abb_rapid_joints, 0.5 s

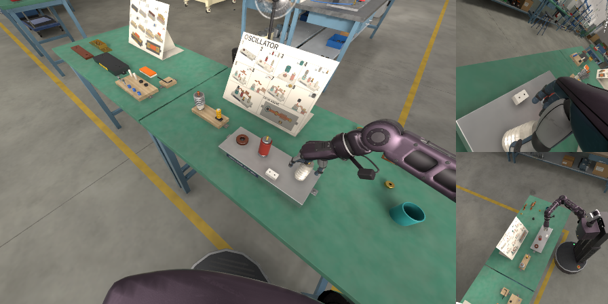R joints 67 64 -74 112 102 -59 -40, 427 -164 953, -1 0 -100, 18 98 0, 44, tips 13 1 104, 12 78 105, 5 37 62, -8 34 55, -18 33 50. Torso joints 686. Base. Head 11 54. Camera 124 11 1398, 58 11 -81, 19 -98 0
MoveAbsJ [66.8,64.0,-73.9,111.6,101.7,-59.3,-40.1], vmax, fine, tool0;
g_MoveTo 43.7;
Set_thumb [12.7,0.9,104.3];
Set_index [12.0,77.6,105.1];
Set_middle [5.2,36.9,61.8];
Set_ring [-8.4,34.0,55.3];
Set_little [-17.7,32.8,49.7];
Set_torso [686.4];
Set_base [0.0,0.0,0.0];
Set_head [10.9,53.7];

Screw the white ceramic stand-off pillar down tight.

MoveAbsJ [70.0,55.4,-76.5,106.6,98.9,-58.9,-35.6], vmax, fine, tool0;
g_MoveTo 43.3;
Set_thumb [12.6,0.4,104.2];
Set_index [12.1,77.7,105.1];
Set_middle [5.2,36.8,62.1];
Set_ring [-8.5,34.0,54.7];
Set_little [-17.3,32.8,49.7];
Set_base [-0.2,0.0,0.0];
